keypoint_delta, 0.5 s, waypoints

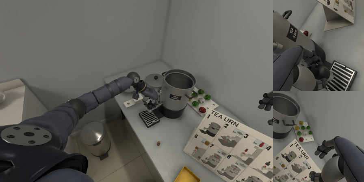R 398 311 210, 0 100 0, 33 0 94, 41, tips 15 19 124, 23 75 126, 6 75 126, -10 40 66, -22 39 60. L 85 606 472, 0 100 0, -100 0 5, 29, tips 16 -24 124, 24 -67 125, 6 -67 125, -10 -42 56, -22 -41 51. Base. Camera 763, 0 71 70, 100 0 0

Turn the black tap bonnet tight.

R500500500t500500500r500500500l500500500 L500500502495499480500500518t500502500i500498500m500497501r501500500l501501500 B500500500
